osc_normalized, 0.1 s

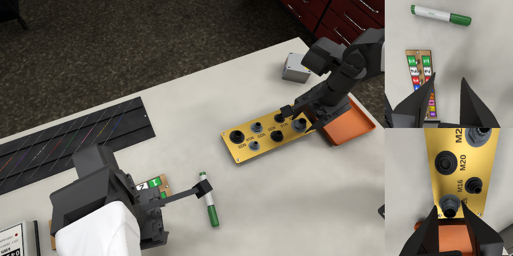R 363 -192 37, 0 0 -100, 100 2 0, 47. L 332 246 102, 0 -1 -100, -94 34 -1, 51. Camera 241 217 612, 42 -23 -88, -52 -85 -3

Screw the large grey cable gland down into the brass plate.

[0.003, -0.003, 0.003, 0.000, -0.003, 0.330, -0.24, 0.000, 0.000, 0.000, 0.000, 0.000, 0.000, -0.36]
